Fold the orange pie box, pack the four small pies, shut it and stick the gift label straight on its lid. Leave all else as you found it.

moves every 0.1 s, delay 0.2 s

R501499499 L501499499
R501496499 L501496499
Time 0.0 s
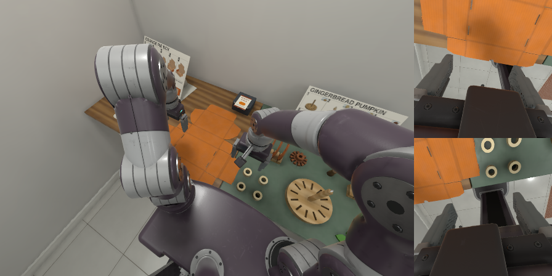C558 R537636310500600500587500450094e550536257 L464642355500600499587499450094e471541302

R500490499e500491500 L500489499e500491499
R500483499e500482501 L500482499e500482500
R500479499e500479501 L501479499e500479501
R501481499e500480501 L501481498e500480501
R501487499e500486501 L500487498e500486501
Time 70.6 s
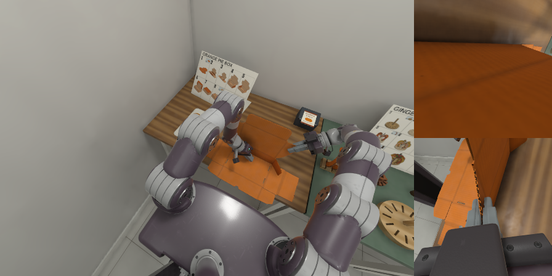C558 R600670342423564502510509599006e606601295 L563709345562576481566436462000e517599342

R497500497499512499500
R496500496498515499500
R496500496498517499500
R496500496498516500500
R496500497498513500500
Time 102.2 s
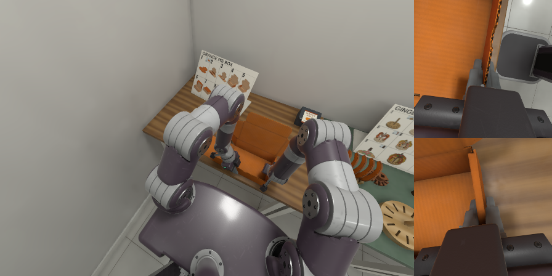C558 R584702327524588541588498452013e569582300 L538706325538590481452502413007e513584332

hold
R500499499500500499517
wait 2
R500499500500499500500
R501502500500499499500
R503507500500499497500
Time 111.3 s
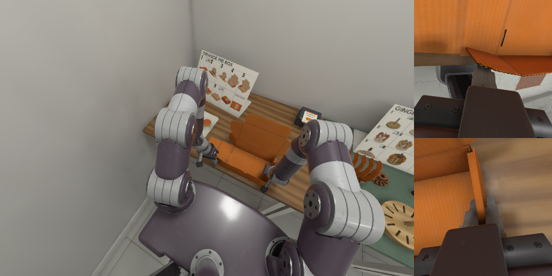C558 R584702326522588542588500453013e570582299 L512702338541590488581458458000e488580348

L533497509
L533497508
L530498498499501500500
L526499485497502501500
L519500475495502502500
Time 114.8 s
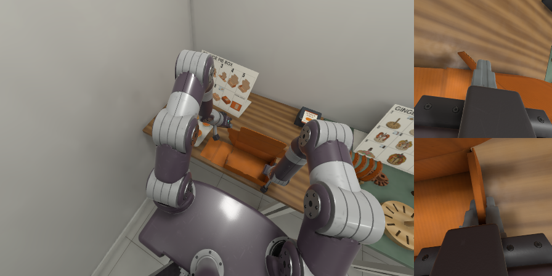C558 R584702326522588542589500454013e570582299 L531674375557578527580456458000e491564340

L507498478
L510499474498501501500
L513499472497502502500
L519501473496502502500
L524504479496502502500
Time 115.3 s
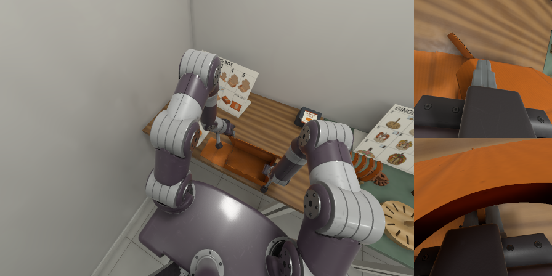C558 R584702326522588542589500454013e570583299 L535674363556579525580456458000e495561335

L528504489497502501500
L530503499
L530502508
L530502513
L525503513
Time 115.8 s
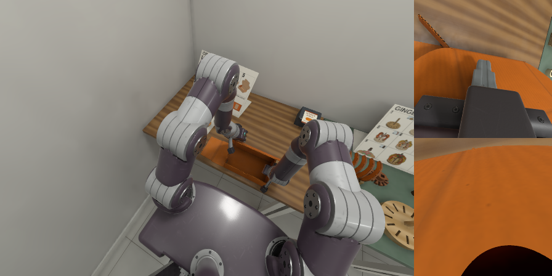C558 R585702326523588541588500452013e570583300 L549676357555582519580457458000e505561330

L520504510500500499500
L513503506
L508502502
hold
L506502500
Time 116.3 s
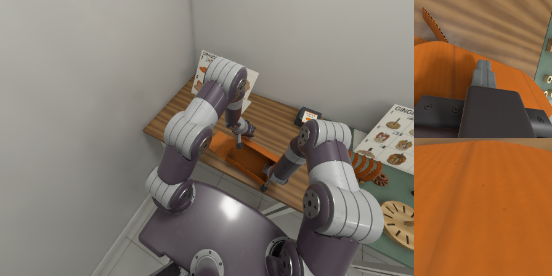C558 R585702326525589539586499449017e570582300 L557676362554582518580457458000e511564331

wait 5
L505502499
L499501496500499499500
L491500491
L480499487500499499500
L472498486
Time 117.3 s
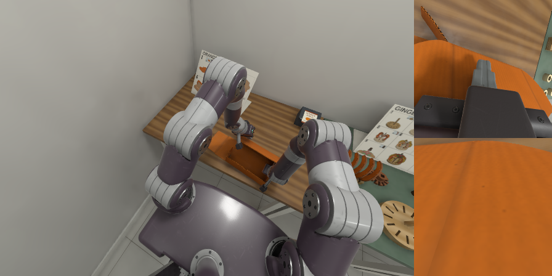C558 R585702326524588540586499450017e569582300 L556676361554582518580457458000e510564331

L468497491499500499500
L466496497498501500500
L466496505497502500500
R500500499500499500495 L468498511497502501500
L468510517496502502500
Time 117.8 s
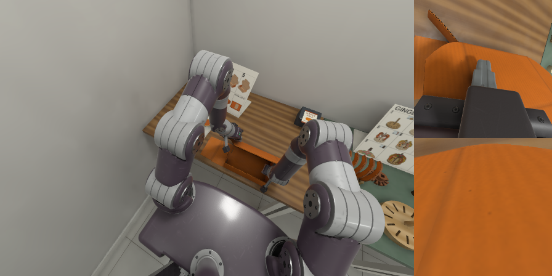C558 R584702326522588541588500453013e570582299 L540674357555582516579455458000e501560331

L468523520496502503500
L470528521496502504500
L472528522496502504500
L484527527497502504500
L498525532497502504500
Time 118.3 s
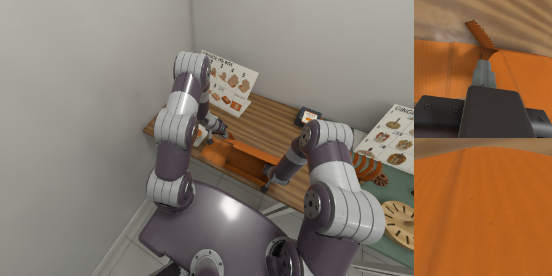C558 R584702326522588542589500454013e570582299 L523684367552585507579455458000e489566343

L508523535497501504500
L515521536498501503500
L523517534498501500500
L530513528498500498500
L537507510499500498500
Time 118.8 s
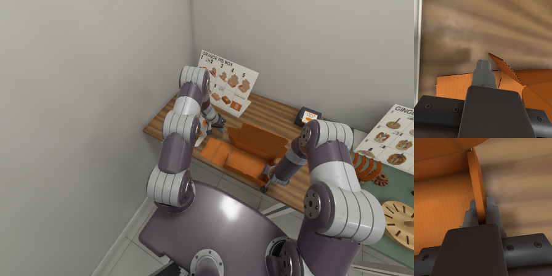C558 R584702326522588542589500454013e570582299 L525698386547588499580457458000e489583354

L538502491501500498500
L521497479504498498500
L498495472506497499500
L482497472
L476501474501500500500
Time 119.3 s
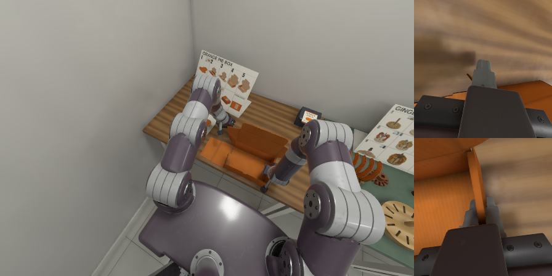C558 R584702326522588542589500454013e570582299 L538701385550587501579455459000e498591354

L478504474
L482505473
L494504470
L507502468
L517502467
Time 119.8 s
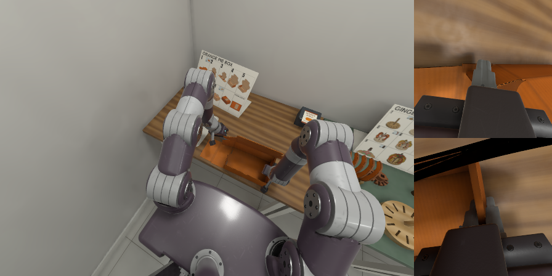C558 R584702326522588542589500454013e570582300 L527701372550587504580456459000e493584352

L524503468
L527504472502500499500
L529505477504499499500
L532506488506497498500
L536505496508497498500
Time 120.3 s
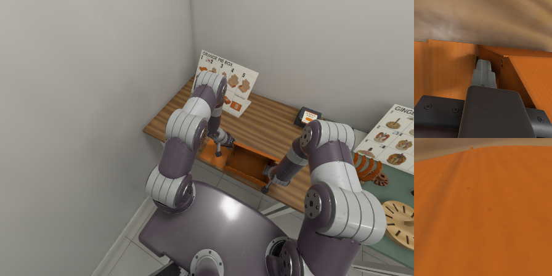C558 R585702325521588542589500455013e571582299 L537702356551586504579455459000e502583347

L535506501510498501500
R500500500500499500500 L496500498500501502514
L487500492499505505505
L495498503
L501499501503500503500
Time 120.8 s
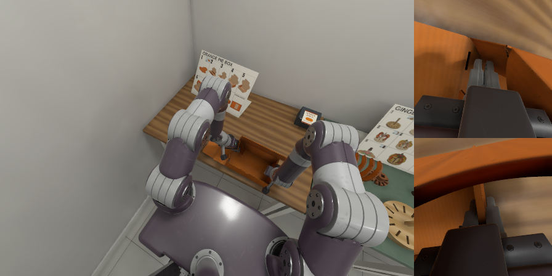C558 R586702324521588542587503451014e572583298 L541701356559581505576447463014e505586346

R499500498499499500495
hold
hold
L494499504501502502500
L487498508501505504500
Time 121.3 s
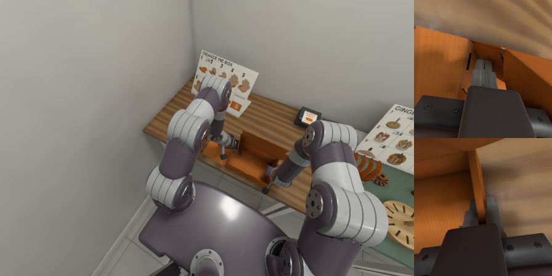C558 R586702324522588542587501451013e572583299 L542702356556582507578450462000e505585345

L480497511501506505500
L475496513500505504500
L473493512501502502500
L473491509502500499500
L475486504503499499500
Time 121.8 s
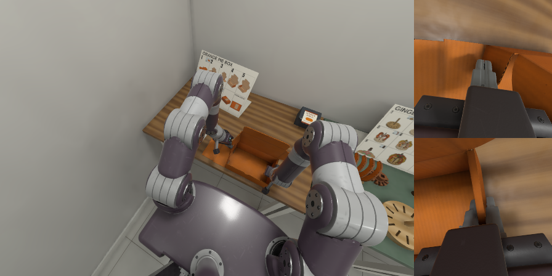C558 R586702324522588541588501452013e572583299 L532700362552586504577455455000e499583348

L478481500505498500500
L482476496506497500500
L485475493506497501500
L489480493505498501500
L492485494504499500500
